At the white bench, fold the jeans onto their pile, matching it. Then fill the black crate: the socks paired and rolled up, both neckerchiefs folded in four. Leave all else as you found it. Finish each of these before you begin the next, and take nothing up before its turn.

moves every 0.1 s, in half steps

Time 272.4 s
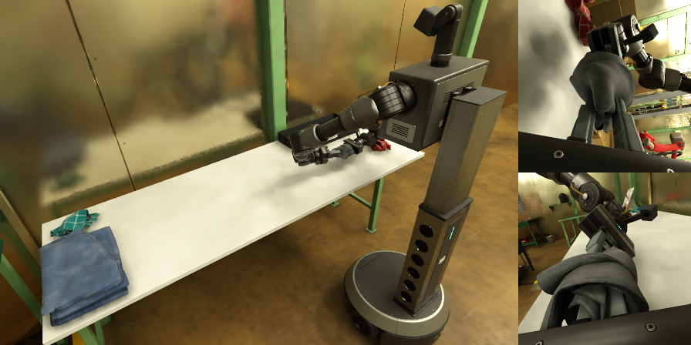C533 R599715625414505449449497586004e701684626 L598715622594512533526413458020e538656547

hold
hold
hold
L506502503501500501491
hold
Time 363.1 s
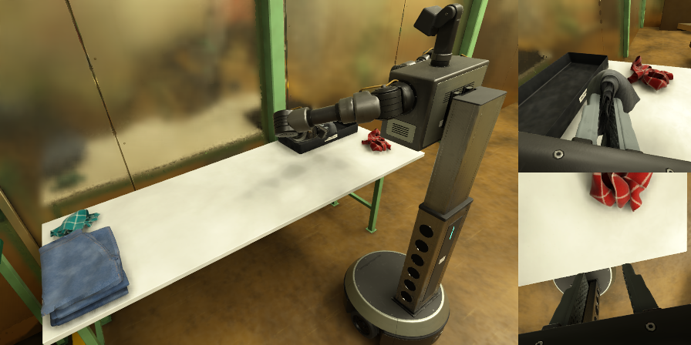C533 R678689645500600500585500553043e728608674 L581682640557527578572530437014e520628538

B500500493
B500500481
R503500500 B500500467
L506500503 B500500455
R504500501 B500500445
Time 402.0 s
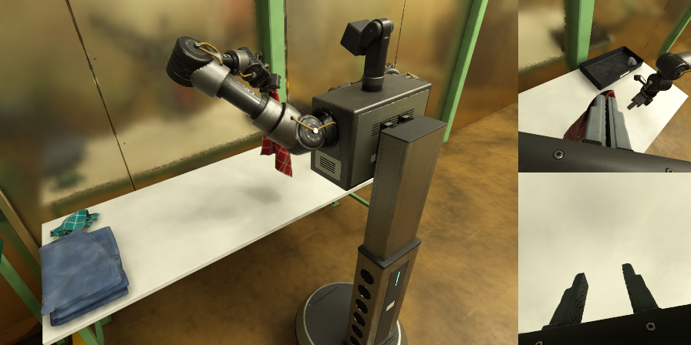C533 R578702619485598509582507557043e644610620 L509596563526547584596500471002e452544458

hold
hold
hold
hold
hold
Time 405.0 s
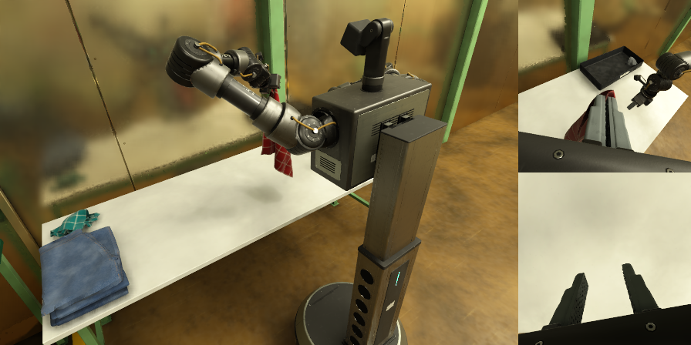C533 R578702619485598509582507557043e644610620 L509596563526547584596500471002e452544458

hold
hold
hold
hold
hold
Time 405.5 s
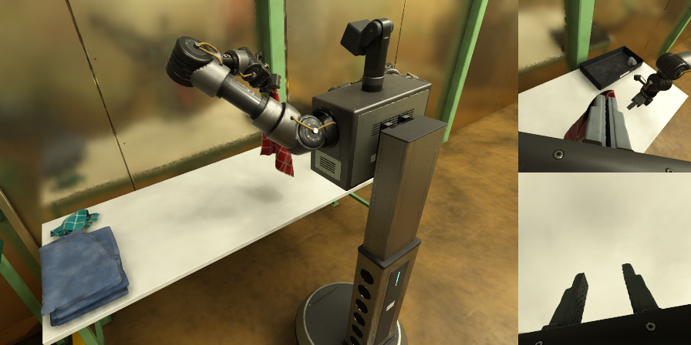C533 R578702619485598509582507557043e644610620 L509596563526547584596500471002e452544458

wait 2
R500500497501500501500 L500500500499498499500
R500496489504496507500 L500502500494494489500
R501492476509490514503 L503502500490488476500
R503490469513488518500 L504502499487486470500
R501492467513488518500 L506502500486484469500
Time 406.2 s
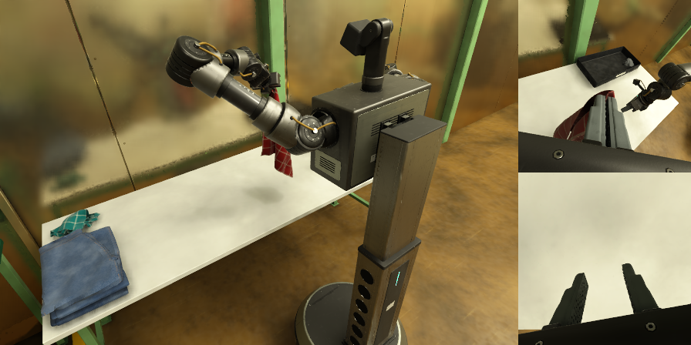C533 R578701615477596513578510562046e649611619 L509597563527549583596485478002e452544459

R501492467511488520500 L503504500486484469500
R500492469511488520500 L501504501486484469500
R500492469511488520500 L501504501486486469500
R499490467513486518500 L504502501484486470500e504494501
R501490467513486518500 L503502500484486470500
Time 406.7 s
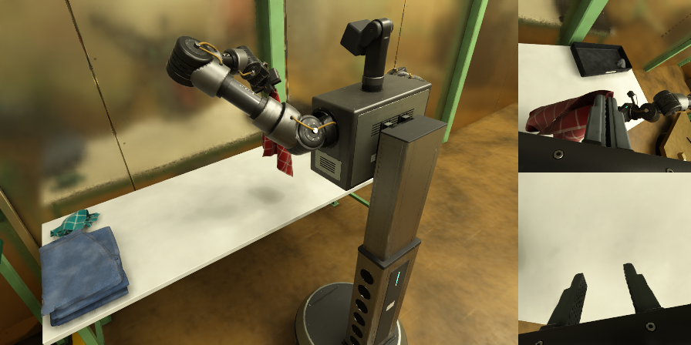C533 R578699607460589520569515571046e661615616 L510598563530552580590458494002e452544459

R501490467511488520500 L504502499486484469500
R501490467511488520500 L503504500486484469500
R500490466511488520500 L503504500486484469500
R499490467511488520500 L503502500486486469500
R500488469513488521500 L503502500486486469500e500500500
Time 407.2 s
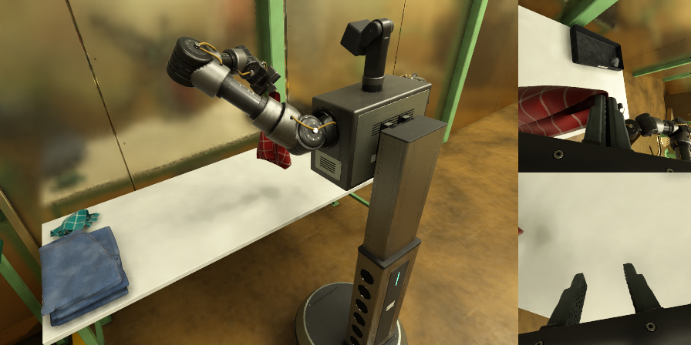C533 R578696598443579523558518580046e674623610 L510598563533554577575435512002e451545460

R501488467513488521500 L503502500486484469500
R503488466513488521500 L503502500484484470500
R503488466511488520500 L506502500484486470500
R501488467513486518503 L503502500486486469500
R500488466514486520500 L500502500486484469500
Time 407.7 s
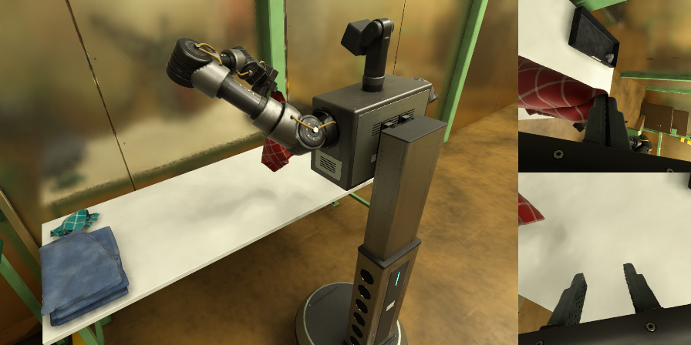C533 R578693590429566524546517587046e687632600 L511599563538554575553421530002e451546460

R501488467513488521500 L500502500486484469500
R501488467513488521500 L503502500486484469500
R503488466513488521500 L504502499486484469500
R501488465513488518500 L503502500483484472500
R501488465513488518500 L503504500482484473500e503496503
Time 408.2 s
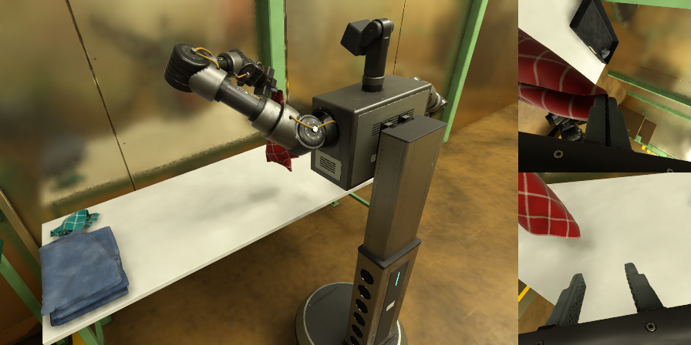C533 R579690582417550522533514593049e694639591 L512599563542554573525416547002e449548460

R500488466511488520500 L503504500482484473500
R503488466513488521500 L503502500482482473500
R504488465513488521500e507512484 L500502500480482475500
R504488465513488518500e506510486 L500502500480482475500
R501488465513488518500e506512486 L501504499480482475500
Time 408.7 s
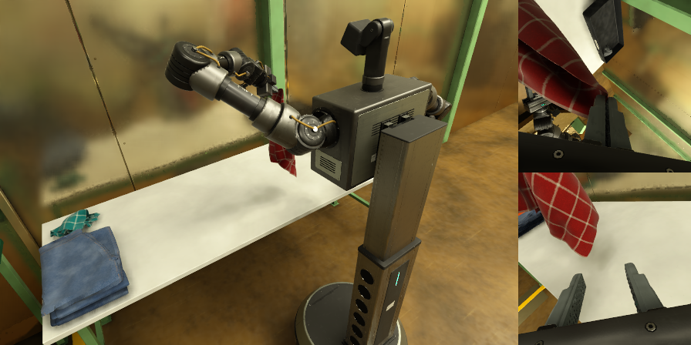C533 R579687573407533518521507597049e697643586 L512600563544556570497423563002e449547461

R503488463513488518500 L501504499482482473500
R503488463511486520500 L501502499482482473500
R503488466510488518500 L501502499482484473500
R503492477507492513500 L503502500480484475500
L501502501480482475500e503498503
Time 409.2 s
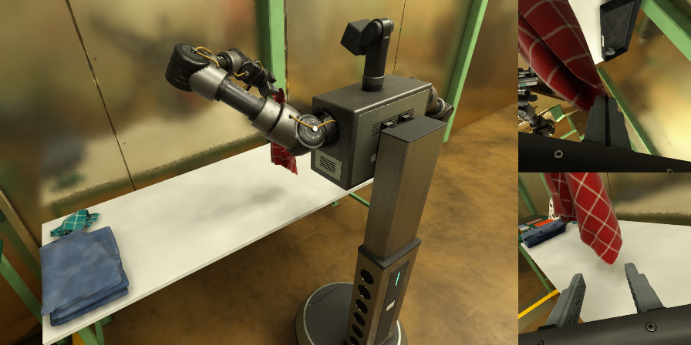C533 R580684564402518511511500599049e698645583 L513601563546557568470438573002e449548462

L503502500480482475500
L501502499482482473500
L501502499480482472500
L501502499479484473500
L501502499480484475500
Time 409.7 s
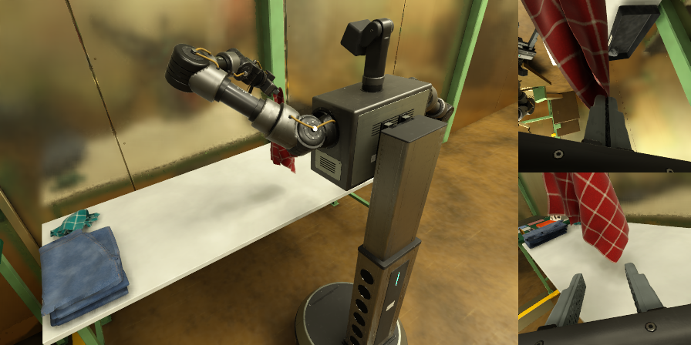C533 R580684564402517510511500599049e698645583 L513602563549558565447461575002e448549463

L503502500480482475500e499500501
L503502500482482473500
L503500500483484475500
L500500500489490483500
L499500499
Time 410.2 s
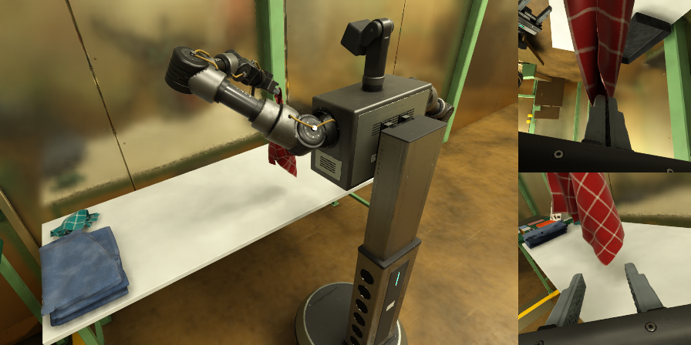C533 R580684565402517510511500599049e698645583 L514602563553557563431485571002e447551464

hold
hold
hold
hold
hold
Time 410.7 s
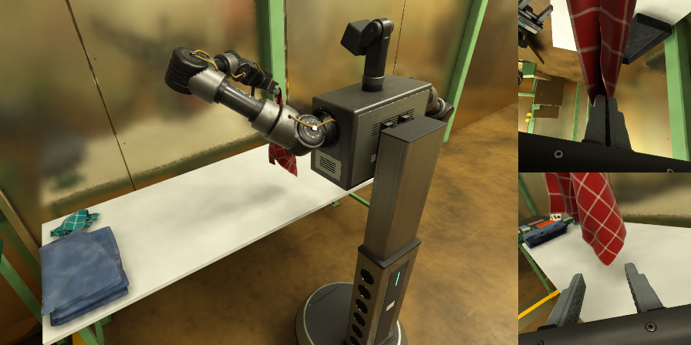C533 R580684564402517510511500599049e698645583 L514602563553557563431486571002e447551463

hold
hold
hold
hold
hold
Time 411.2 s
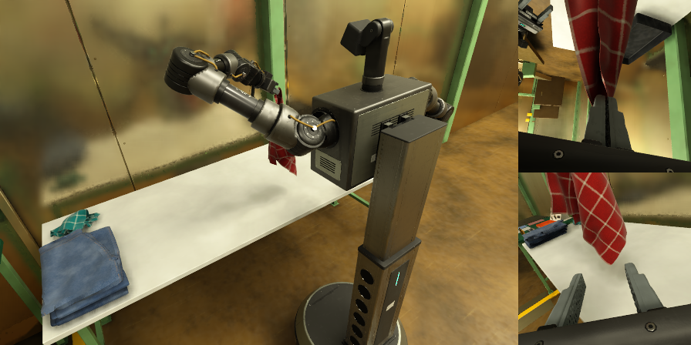C533 R580684564402517510511500599049e698645583 L513602563553557563431486571002e447551463

hold
hold
hold
hold
hold
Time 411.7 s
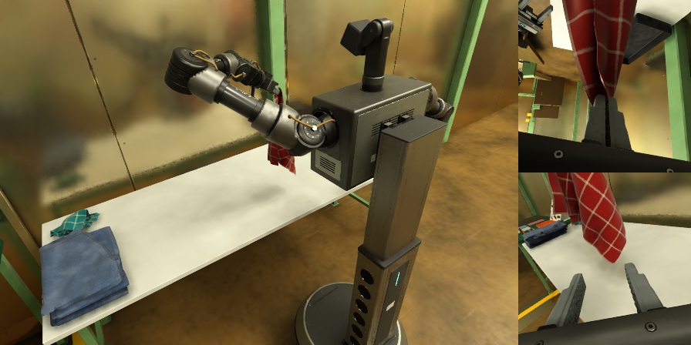C533 R580684564402517510511500599049e698645583 L513602563553557563431486571002e447551463

hold
hold
hold
hold
hold
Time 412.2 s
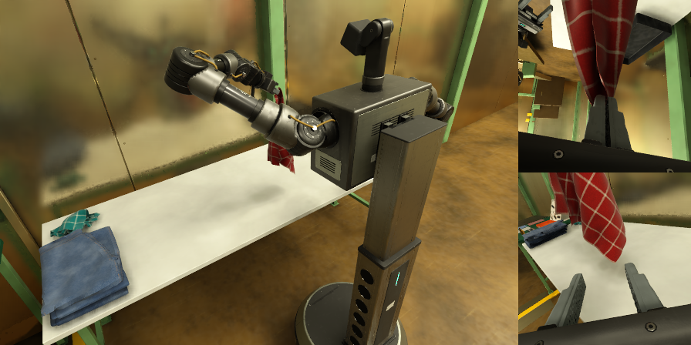C533 R580684564402517510511500599049e698645583 L513602563553557563431486571002e447551463

hold
hold
hold
hold
hold
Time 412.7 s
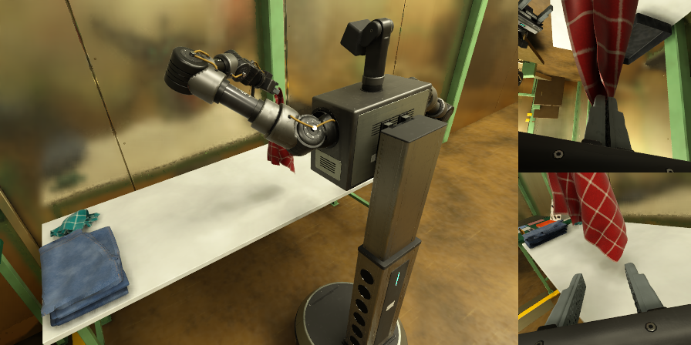C533 R580684564402517510511500599049e698645583 L513602563553557563431486571002e447551463

hold
hold
hold
hold
hold
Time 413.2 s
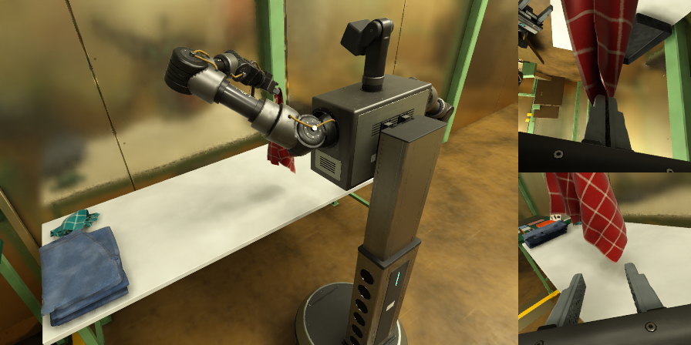C533 R580684564402517510511500599049e698645583 L513602563553557563431486571002e447551463

hold
hold
hold
hold
hold
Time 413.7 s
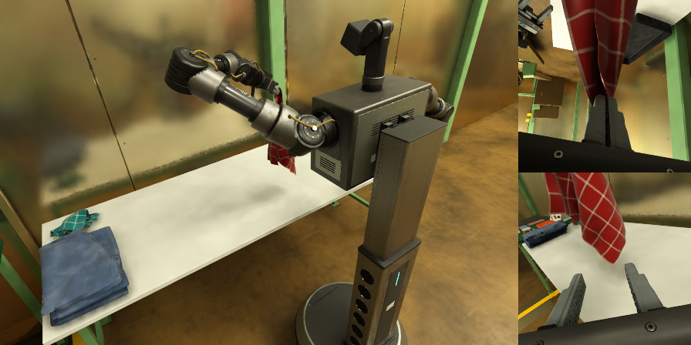C533 R580684564402517510511500599049e698645583 L513602563553557563431486571002e447551463

hold
hold
hold
hold
hold
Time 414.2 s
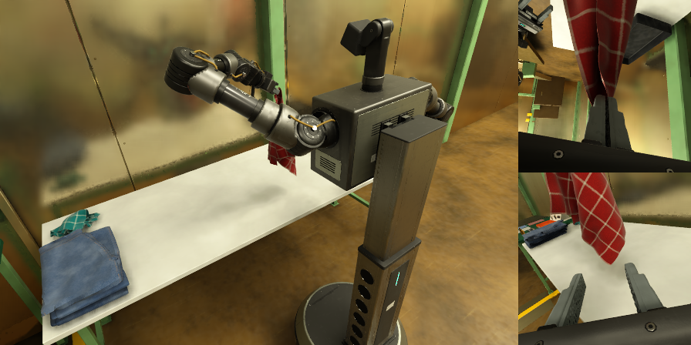C533 R580684564402517510511500599049e698645583 L513602563553557563431486571002e447551463

hold
hold
hold
hold
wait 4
R494496506499506501500 L506500514500496500500
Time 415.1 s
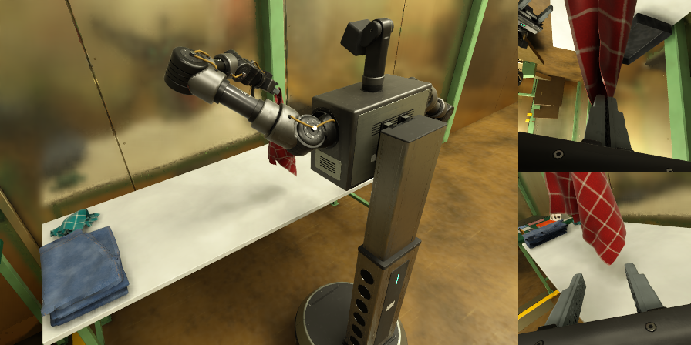C533 R580684565402517511511500599049e698645583 L513602563553557563431486571002e447551463

R490492513496510501500 L511500525500492500500
R489490514496512501500 L516500535500488500500
R489488514496512501500 L516498535500488500500
R487488513496512501500 L514498534500490500500e523478534
R487488516496514504500 L513498533500490500500
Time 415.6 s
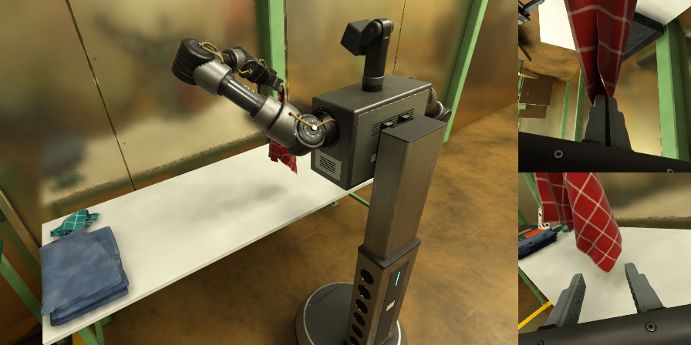C533 R577682568403516519520504598049e696649582 L517602571548558567426486565002e451547472

R486488514496514504500 L513500533500490500500
R487488513496512501500 L514500531500490500500
R489488514496512501500 L513500533500490500500
R489490514496512501500 L514500534500490500500
R489490514497514503500 L516500533500490500500
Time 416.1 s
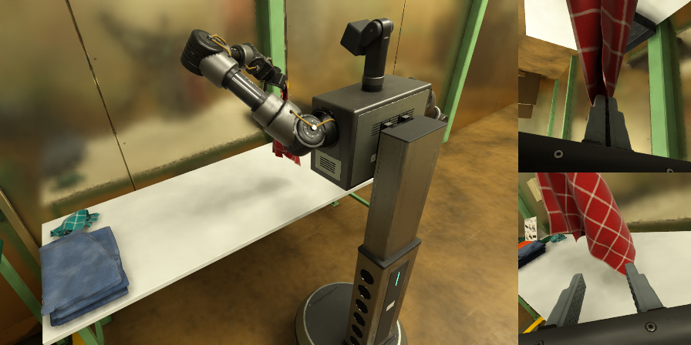C533 R574679572406515530532508594049e693655580 L521602580541558570420486558002e457543481

R489488514497514503500 L516498533500490500500
R489488514494512503500 L513500533500490500500
R489488514494512503500 L513500533500490500500
R487490516496514501500 L513500533500488500500e534482531
R487490513496514501500 L513498533500488500500
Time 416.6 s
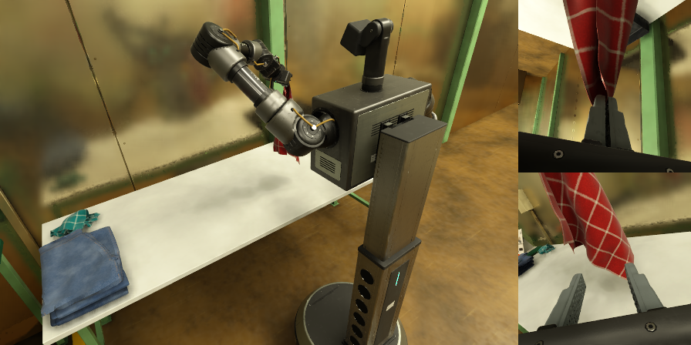C533 R571676576410515540542513590049e688662577 L524602588534558574415486551002e464540489

R489488511497512503500e473528490 L514498531500490500500
R490488513496512504500 L514498531500490500500
R489488514496512504500 L513500533500490500500
R489490514496512501500 L513500533500490500500
R494494508497508500500 L513500533499490501500
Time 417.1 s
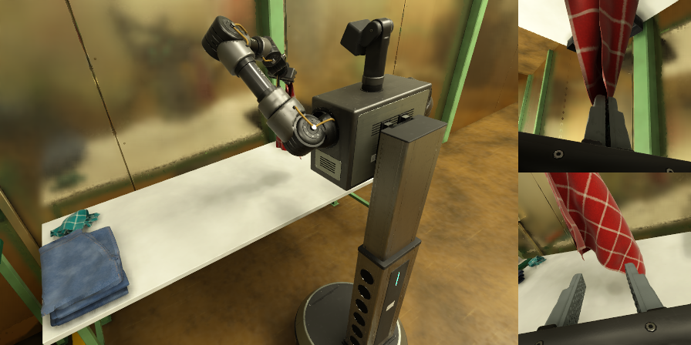C533 R568674579413514548550517585049e682669574 L528602596529558576411487544002e471538497

R497498503 L514498531500490503500
L517498531501490501500
L516500530500490500500
L509500520
hold
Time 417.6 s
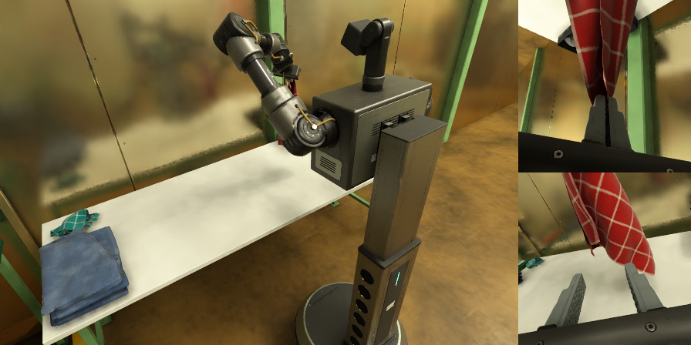C533 R568673579414514549551517584049e681670574 L531602603522559577408486537002e479537504

hold
hold
hold
hold
L501500501
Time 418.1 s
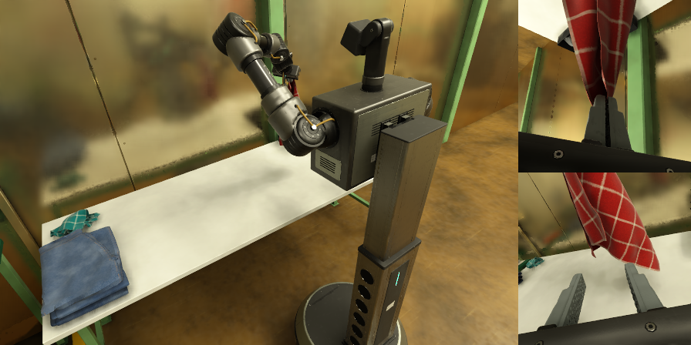C533 R568673579414514549551517584049e681670574 L531602603522559578408486537002e479537504

hold
hold
hold
hold
hold
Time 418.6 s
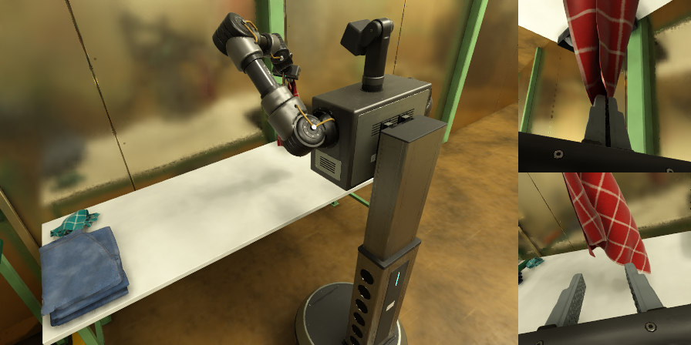C533 R568673579414514549551517584049e681670574 L531602603522559578408486537002e479537504

hold
hold
hold
hold
hold
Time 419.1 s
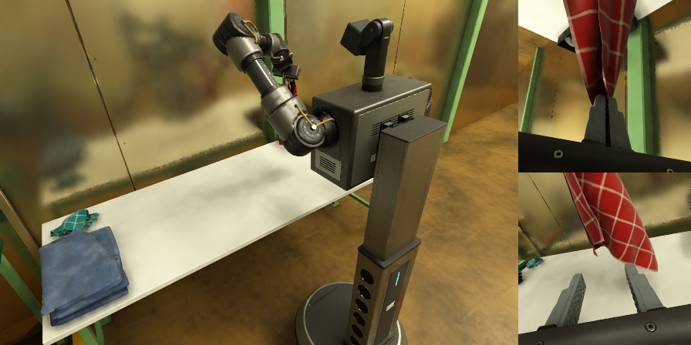C533 R568673579414514549551517584049e681670574 L531602603522559578408486537002e479537504

hold
hold
hold
hold
hold
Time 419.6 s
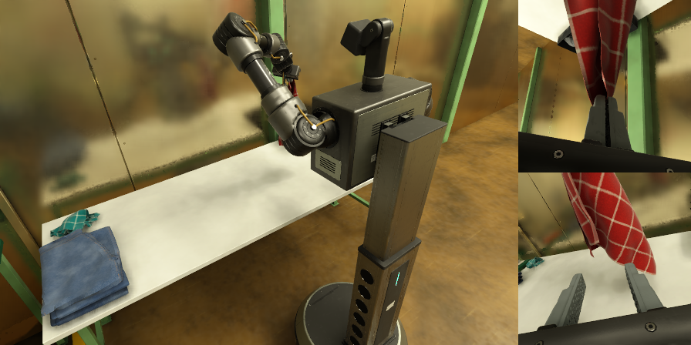C533 R568673579414514549551517584049e681670574 L531602603522559578408486537002e479537504

hold
hold
hold
hold
hold
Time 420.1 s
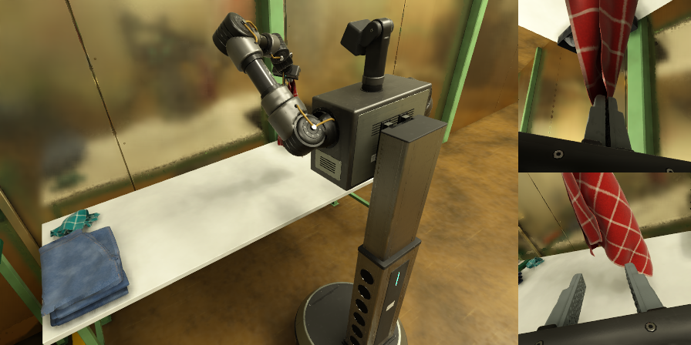C533 R568673579414514549551517584049e681670574 L531602603522559578408486537002e479537504

hold
hold
hold
hold
hold
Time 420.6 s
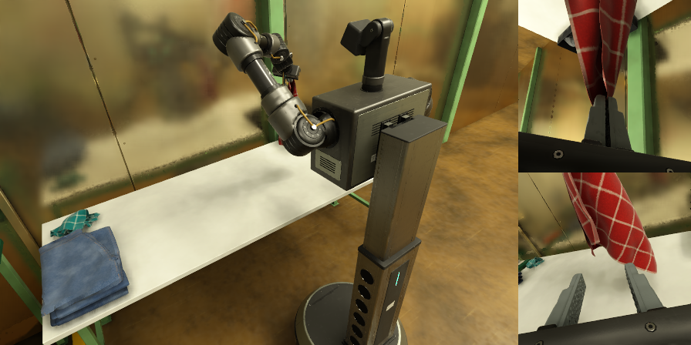C533 R568673579414514549551517584049e681670574 L531602603522559578408486537002e479537504

hold
hold
hold
hold
hold
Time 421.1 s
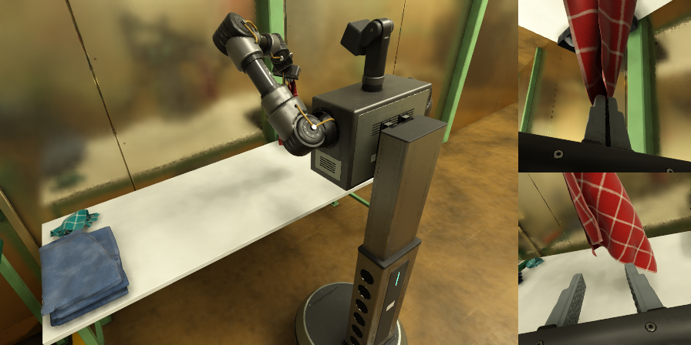C533 R568673579414514549551517584049e681670574 L531602603522559578408486537002e479537504

hold
hold
hold
hold
hold
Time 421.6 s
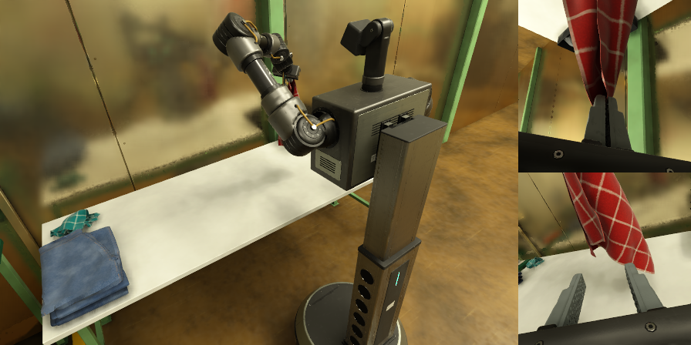C533 R568673579414514549551517584049e681670574 L531602603522559578408486537002e479537504

hold
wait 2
R487490510499494496496e518498484
R475480523500486489491e528490486
R470476530501482484500e521470521
R470476533501480484494e503444571
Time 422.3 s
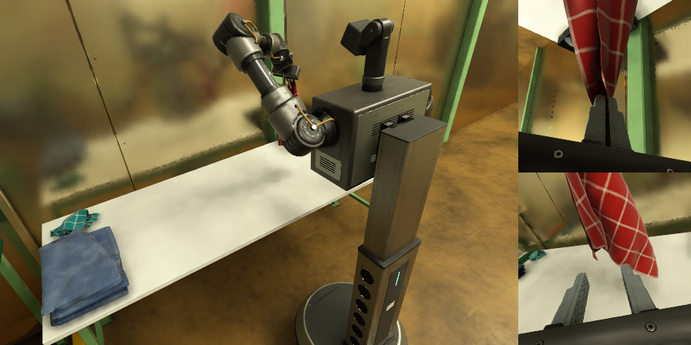C533 R564670583412519543546514588040e684668573 L531602603522559578408486537002e479537504

R468476535500480483500
R468476535500480483500
R479482527499486487500
R492492511
R500496500500498497500
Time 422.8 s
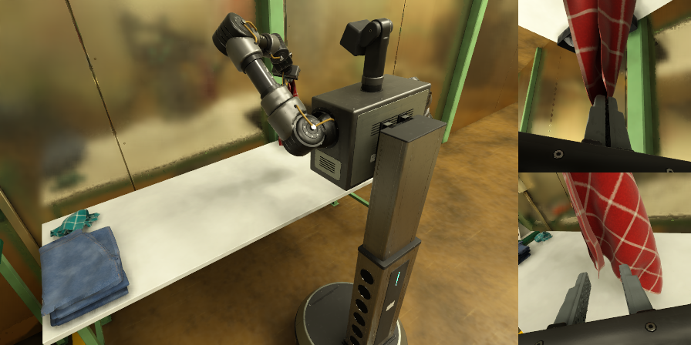C533 R558666590410529532536510593036e682652592 L531602604522559577408486537002e479537504

hold
hold
hold
hold
hold
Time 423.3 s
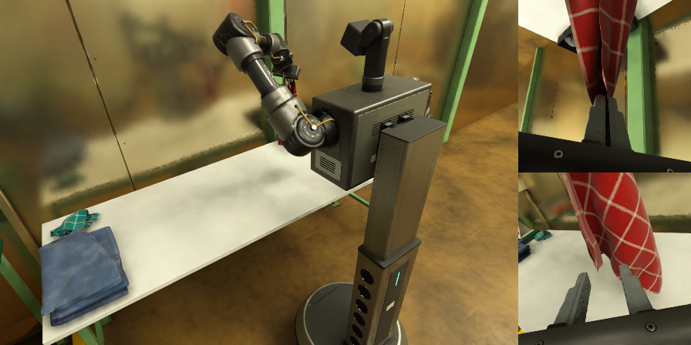C533 R558665590410529532536510593036e682651593 L531602603522559577408486537002e479537504

hold
hold
R500500500
hold
hold
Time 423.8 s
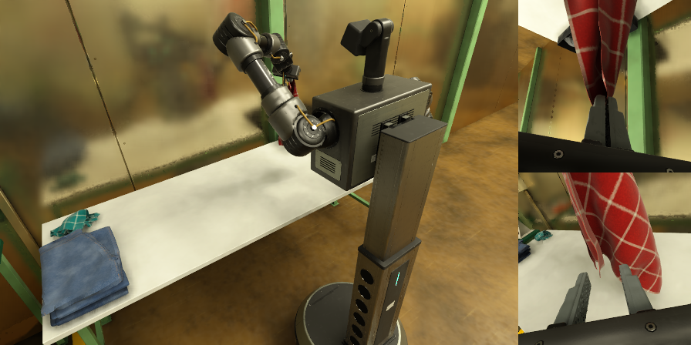C533 R558665590410529531536510593036e682651593 L531602603522559578408486537002e479537504

hold
hold
R486504500
R472508503
R462510504
R463510506
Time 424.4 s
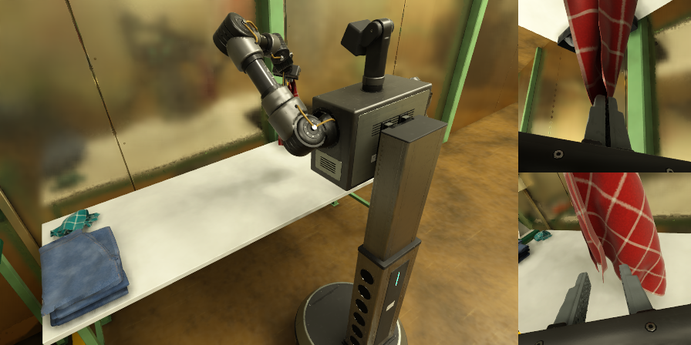C533 R553667590410529531536510593036e677654594 L531602603522559578408486537002e479537504

R465510504
R467510501
R479506501
hold
hold
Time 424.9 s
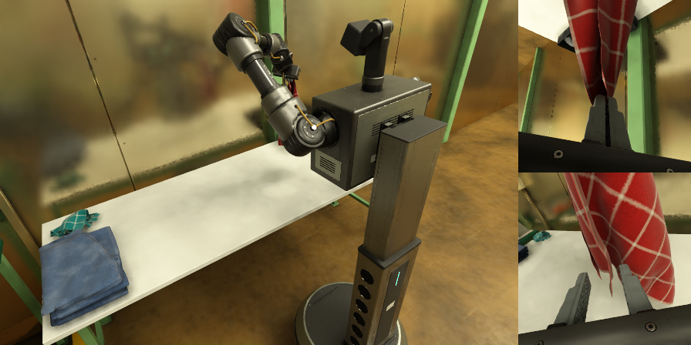C533 R547669591410529532536510593036e671657595 L531602603522559578408486537002e479537504

R500500500500500500482
hold
hold
hold
hold
hold
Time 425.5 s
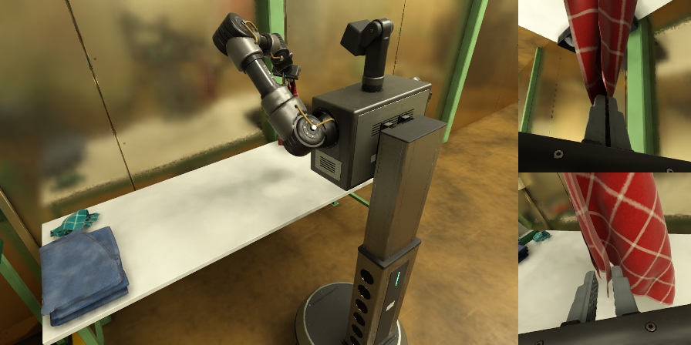C533 R547669591410529531536510593018e670657595 L531602603522559578408486537002e479537504

R501500499500500500482
hold
hold
hold
hold
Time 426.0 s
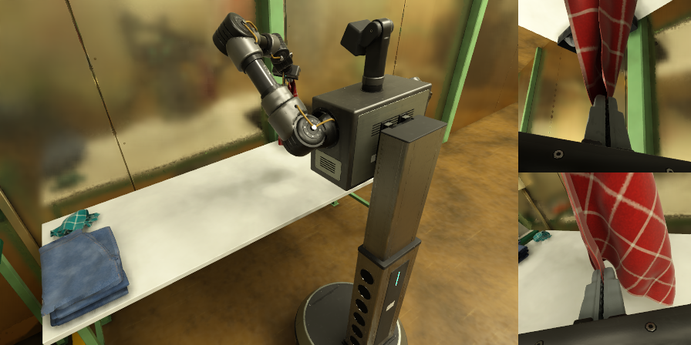C533 R547669591410529531536510593002e671657595 L531602603522559578408486537002e479537504

hold
hold
hold
hold
hold
hold
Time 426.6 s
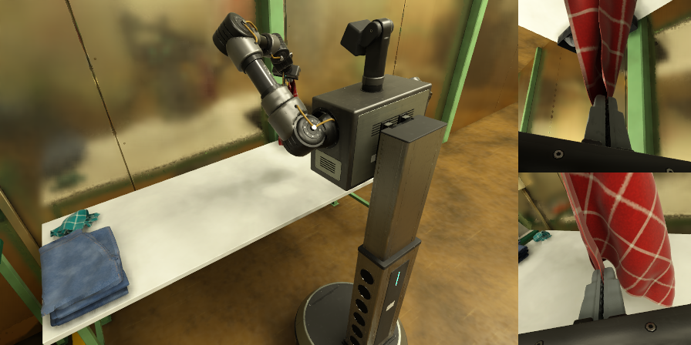C533 R547669591410529531536510593002e671657595 L531602603522559578408486537002e479537504

R508496506508492489500 L484510479504512507500e479502482
R517492511517484477500 L470522459506524514500
R521490513523480472500 L460528446507530518500
R521492510523480469500 L460530446506530520500
R521490510523480469500 L463532449506530520500
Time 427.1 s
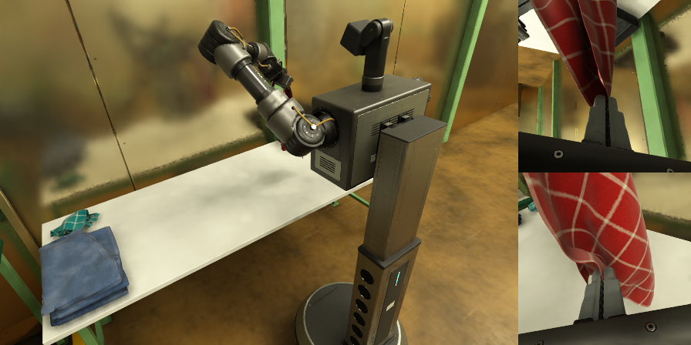C533 R551667593413542525523489597002e673642604 L523608593530559575421472554002e468540497

R523488511521482470500 L467532451506532520500
R521488510521482470500 L472532452504532518500e453526459
R517486508523480469500 L469534452504532518500
R513486504523480469500e453408538 L470536453506532520500e450542465
R510486501523482469500 L469538455507530518500e450548465
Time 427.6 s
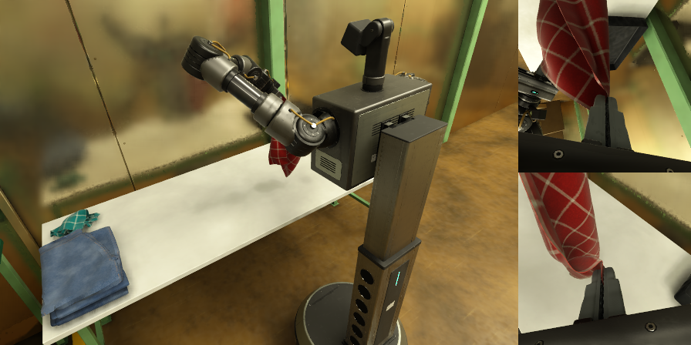C533 R556663595422559522501467594002e667620613 L516617581540561568445457571002e455548487

R508484500521486467500 L470538456506522514500e459540465
R507484499520490469500 L472538458504512510500e465536465
R506482500520494469500 L474538460504504507500e460548466
R507480499520494469500 L474538460504502504500e462554465
R504478499523496469500e380344493 L474540463504500504500
